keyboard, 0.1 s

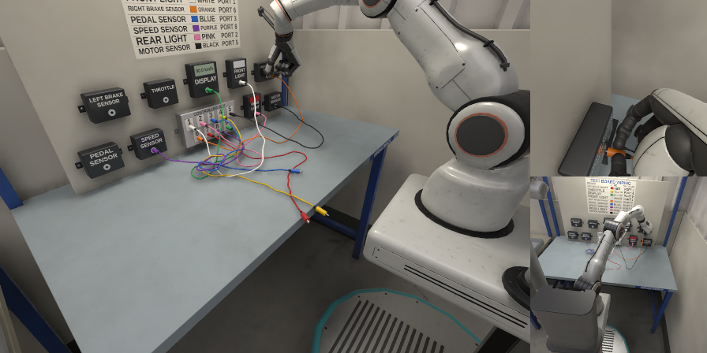R 22 213 1185, -47 87 16, 66 22 71, 0, tips 23 53 154, 30 79 157, 9 64 89, -14 62 79, -31 59 72. Base. Camera 422, -1 52 86, 100 2 0

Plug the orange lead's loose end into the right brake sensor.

> a1 thumb 2 1 0
